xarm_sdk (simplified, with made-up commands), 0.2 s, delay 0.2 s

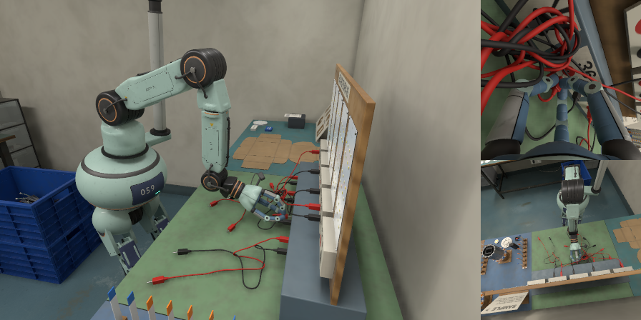R 549 142 39, 87 29 -40, 46 -76 45, 4, tips 0 -13 146, 4 3 142, -10 9 146. Base. Camera 860 -543 556, -52 75 -40, 82 57 -1
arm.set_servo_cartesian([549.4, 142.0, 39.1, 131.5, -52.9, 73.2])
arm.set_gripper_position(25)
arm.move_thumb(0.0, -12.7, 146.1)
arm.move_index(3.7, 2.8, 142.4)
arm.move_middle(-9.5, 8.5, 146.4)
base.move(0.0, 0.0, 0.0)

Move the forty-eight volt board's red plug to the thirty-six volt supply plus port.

arm.set_servo_cartesian([549.3, 142.0, 50.4, 131.6, -52.9, 73.2])
arm.set_gripper_position(0)
arm.move_thumb(0.0, 2.1, 138.1)
arm.move_index(-6.6, -3.4, 135.4)
arm.move_middle(8.4, -4.8, 134.3)
